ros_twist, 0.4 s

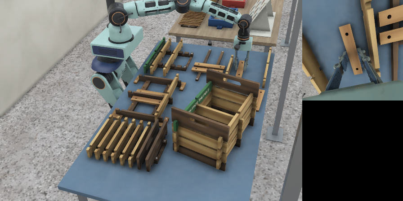R 706 146 823, 1 -1 -100, -100 -2 -1, 33. Base. Camera 898 -1630 1944, -32 73 -61, 93 35 -7

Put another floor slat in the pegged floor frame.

twist: {linear: {x: 0.000, y: 0.000, z: 0.022}, angular: {x: 0.00, y: 0.00, z: 0.00}}
gripper: {position: 0.001}
cmd_vel: {linear: {x: 0.000, y: 0.000}, angular: {z: 0.000}}
